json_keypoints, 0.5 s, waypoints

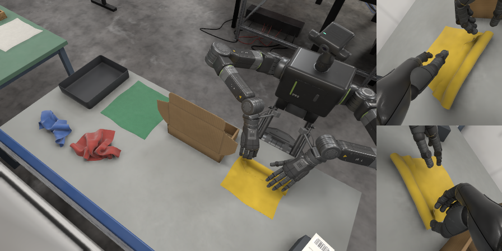R 524 -96 919, -7 0 -100, 85 53 -6, 25, tips 15 27 124, 21 67 125, 4 67 125, -13 67 121, -28 69 109. L 536 79 916, -14 0 -99, -86 50 12, 35, tips 68 -92 83, 26 -137 103, 4 -146 110, -17 -135 107, -38 -108 98. Base. Camera 1171 -32 1883, -51 -31 -80, -55 83 3
{"right": {"points": [532.1, -96.0, 1038.9, 505.0, -107.8, 920.5, 543.2, -83.8, 917.9], "thumb": [15.0, 26.8, 124.1], "index": [20.8, 66.9, 125.5], "middle": [4.1, 67.1, 125.2], "ring": [-12.8, 67.3, 121.4], "little": [-27.7, 69.1, 109.0]}, "left": {"points": [552.9, 79.4, 1035.2, 512.8, 93.2, 919.6, 559.7, 65.6, 913.1], "thumb": [68.2, -91.6, 82.8], "index": [26.0, -137.3, 103.1], "middle": [3.9, -145.6, 109.5], "ring": [-17.0, -135.1, 106.7], "little": [-37.8, -108.3, 98.1]}, "base": [0.0, 0.0, 0.000]}

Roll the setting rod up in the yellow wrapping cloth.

{"right": {"points": [528.8, -102.4, 1048.7, 502.4, -114.7, 930.1, 540.9, -90.1, 927.8], "thumb": [14.9, 26.3, 124.1], "index": [20.9, 67.3, 125.6], "middle": [3.9, 67.9, 125.8], "ring": [-12.7, 67.2, 121.1], "little": [-28.0, 69.7, 109.4]}, "left": {"points": [545.2, 77.7, 1036.3, 510.0, 89.0, 919.5, 553.2, 65.1, 914.7], "thumb": [55.7, -104.1, 74.3], "index": [27.0, -143.3, 97.1], "middle": [3.9, -152.5, 102.5], "ring": [-17.4, -145.3, 97.1], "little": [-39.9, -123.2, 85.1]}, "base": [0.2, 0.0, 0.000]}
